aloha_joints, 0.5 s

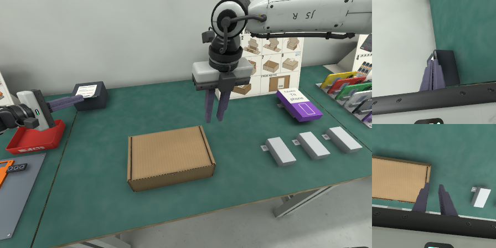R joints 111 30 -110 94 -72 81 -125, 482 -138 167, 0 0 -100, 7 -100 0, 25. L joints 76 49 -109 50 20 36 -8, 721 341 95, 76 -57 -32, -40 -2 -92, 0. Torso joints 351. Base. Camera 150 -10 519, 66 -9 -74, -13 -99 0
[1.325, 0.859, -1.898, 0.869, 0.347, 0.629, -0.137, 0.00, 1.940, 0.531, -1.915, 1.635, -1.259, 1.408, -2.186, 0.20, 0.351, 0.000, 0.000, 0.000]

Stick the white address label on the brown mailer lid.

[1.423, 1.141, -1.833, 1.492, 0.297, 0.273, -0.180, 0.00, 1.940, 0.531, -1.914, 1.635, -1.259, 1.408, -2.186, 0.20, 0.351, 0.000, 0.000, 0.000]
